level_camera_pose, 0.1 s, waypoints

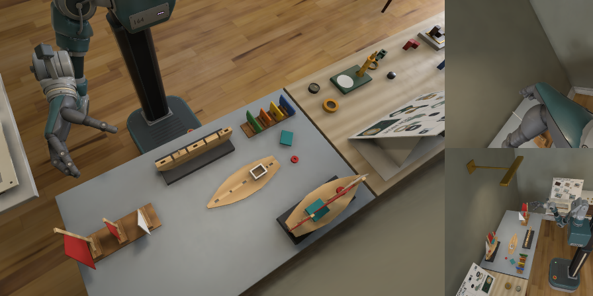R -248 514 246, 83 29 -48, -50 -1 -86, 96, tips 15 -12 123, 21 106 124, 4 106 125, -13 107 122, -28 104 102. Base. Camera 825, 5 89 45, 100 -6 0
R438629311583529452450499414096t500500500i500500500m500500500r500500500l500500500 B500500500

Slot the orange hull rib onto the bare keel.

R438628312583529452450499414096 B468554501
